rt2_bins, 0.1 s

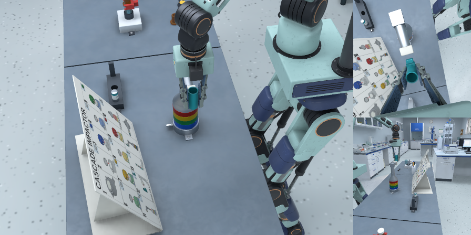R 399 228 1076, 0 -5 -100, -100 1 0, 27. Base. Camera 552 1171 2068, -7 -66 -74, -99 15 -3

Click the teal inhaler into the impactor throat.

0 128 129 125 128 128 128 254 128 128 128
